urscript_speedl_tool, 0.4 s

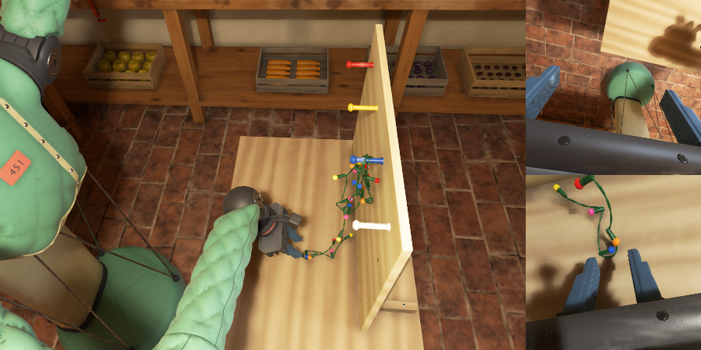R 31 879 428, 54 84 -5, -6 -1 -100, 32. L -8 400 821, 0 100 0, -10 0 -100, 110. Camera 1777, -5 80 59, 100 6 0

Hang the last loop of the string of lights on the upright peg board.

speedl(in_tool([0.061, 0.010, 0.107, -0.02, 0.51, 0.00]), a=5) # right
rq_move(187) # right
speedl(in_tool([0.000, 0.000, 0.000, 0.00, 0.00, 0.00]), a=5) # left
rq_move(0) # left
